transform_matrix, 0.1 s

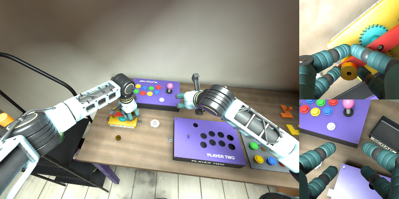R 492 -209 218, 65 4 -75, 6 -100 0, 33, tips 19 -25 131, 19 24 131, -19 24 131, -19 -24 131. L 528 43 80, 0 0 -100, 80 61 0, 0, tips 18 8 128, 19 -5 127, -19 -17 131, -19 18 131. Base. Head -7 50. Camera 130 -10 681, 63 -8 -77, -12 -99 0
right matrix: 0.754 0.060 0.655 0.492 0.045 -0.998 0.040 -0.209 0.656 -0.001 -0.755 0.218; gripper: 0.033; thumb: 0.019 -0.025 0.131; index: 0.019 0.024 0.131; middle: -0.019 0.024 0.131; ring: -0.019 -0.024 0.131
left matrix: -0.606 0.796 0.000 0.528 0.796 0.606 0.003 0.043 0.002 0.002 -1.000 0.080; gripper: 0.000; thumb: 0.018 0.008 0.128; index: 0.019 -0.005 0.127; middle: -0.019 -0.017 0.131; ring: -0.019 0.018 0.131
base: 0.000 0.000 0.000
head: -0.120 0.879

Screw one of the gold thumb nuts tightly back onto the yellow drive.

right middle: -0.019 0.024 0.132
left matrix: -0.101 0.995 0.000 0.538 0.995 0.101 0.003 0.046 0.003 0.001 -1.000 0.080; thumb: 0.019 -0.010 0.117; index: 0.019 0.023 0.107; middle: -0.019 0.025 0.103; ring: -0.019 -0.025 0.102
